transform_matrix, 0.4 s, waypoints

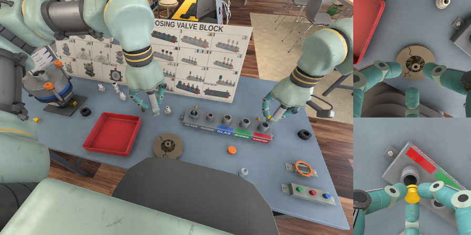R 464 -214 106, -1 0 -100, -16 99 0, 14, tips 0 -15 146, 13 8 146, -13 8 146. L 365 161 165, 1 -6 -100, 92 -40 3, 30, tips 0 23 146, 20 -11 147, -20 -11 146. Base. Head 14 52. Camera 99 18 487, 59 15 -79, 25 -97 0
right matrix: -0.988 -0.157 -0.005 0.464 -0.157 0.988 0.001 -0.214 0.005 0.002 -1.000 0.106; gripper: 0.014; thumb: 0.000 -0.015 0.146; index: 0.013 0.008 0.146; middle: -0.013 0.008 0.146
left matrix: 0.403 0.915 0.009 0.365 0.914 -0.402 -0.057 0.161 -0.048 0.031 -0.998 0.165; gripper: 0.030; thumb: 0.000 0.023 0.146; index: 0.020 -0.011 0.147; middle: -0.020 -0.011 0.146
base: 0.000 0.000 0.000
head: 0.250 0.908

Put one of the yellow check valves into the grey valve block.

right matrix: -0.988 -0.157 -0.005 0.464 -0.157 0.988 0.001 -0.214 0.004 0.002 -1.000 0.106; gripper: 0.000; thumb: 0.000 -0.005 0.141; index: 0.001 0.002 0.140; middle: -0.001 0.000 0.139
left matrix: 0.036 0.999 0.015 0.320 0.999 -0.036 -0.036 0.339 -0.035 0.016 -0.999 0.176; gripper: 0.031; thumb: 0.000 0.022 0.146
